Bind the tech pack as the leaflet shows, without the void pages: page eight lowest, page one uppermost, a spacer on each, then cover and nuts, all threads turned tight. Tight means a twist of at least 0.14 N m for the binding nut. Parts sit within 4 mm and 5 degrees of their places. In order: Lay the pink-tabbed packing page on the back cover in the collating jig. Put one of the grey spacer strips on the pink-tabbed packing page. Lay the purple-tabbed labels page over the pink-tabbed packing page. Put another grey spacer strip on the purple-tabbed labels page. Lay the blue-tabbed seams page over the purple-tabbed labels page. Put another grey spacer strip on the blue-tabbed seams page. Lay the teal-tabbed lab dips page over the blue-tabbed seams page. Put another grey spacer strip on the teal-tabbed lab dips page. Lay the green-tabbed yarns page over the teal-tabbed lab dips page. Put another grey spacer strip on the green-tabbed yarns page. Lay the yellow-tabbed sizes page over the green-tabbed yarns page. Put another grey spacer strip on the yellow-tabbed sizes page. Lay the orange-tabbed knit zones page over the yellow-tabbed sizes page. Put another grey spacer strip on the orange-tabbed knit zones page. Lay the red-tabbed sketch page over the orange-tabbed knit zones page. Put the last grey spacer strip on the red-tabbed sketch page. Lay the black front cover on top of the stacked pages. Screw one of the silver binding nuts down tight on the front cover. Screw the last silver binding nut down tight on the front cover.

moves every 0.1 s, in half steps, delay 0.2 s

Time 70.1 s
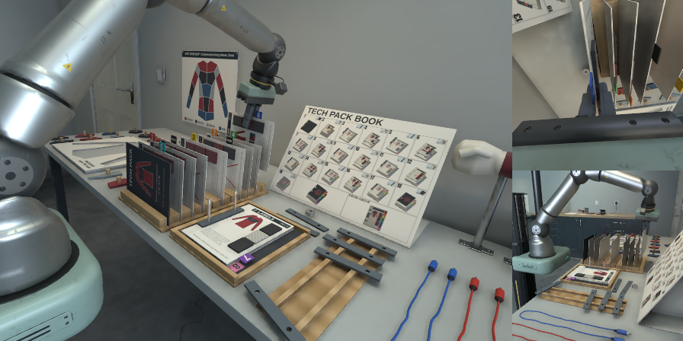C518 R501538463478596518426496432006e452463389

R565490428507546517500e515486465
R561498419505548522500
R552504414505548526500
R543508408505548533500
R533514405505546541500
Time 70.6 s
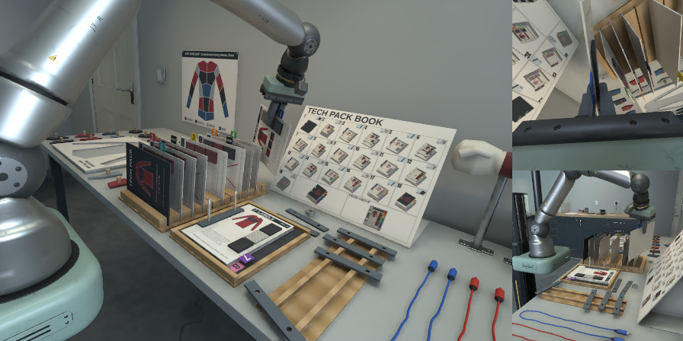C518 R517533445476591534406488467006e457459379

R520518404503542549500
R508524403503540553500
R494526405506536559500
R484530407508532560500e549524472
R475534413509528561500
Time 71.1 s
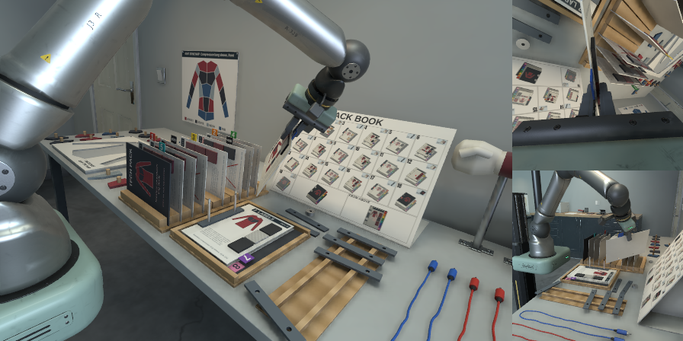C518 R525537419460577551413451506006e467459368

R467540418511524561500
R465546424513522555500
R464548431514522548500
R463550440514520542500e549534453
R466550447513518536500e547534438
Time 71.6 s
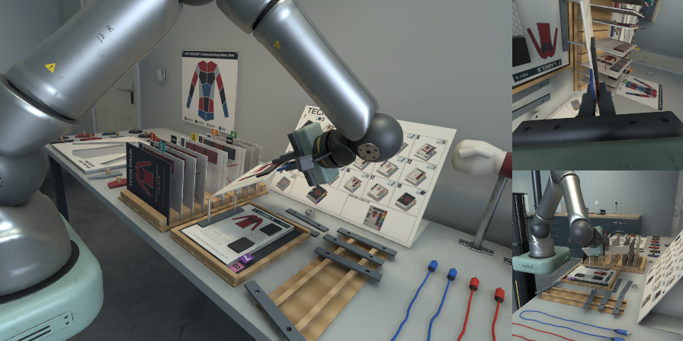C518 R518547395442542570457411517006e481467360

R471546458512516528500e539532440
R478538470509512520500e531526450
R487522484505508511500e517516469
hold
hold
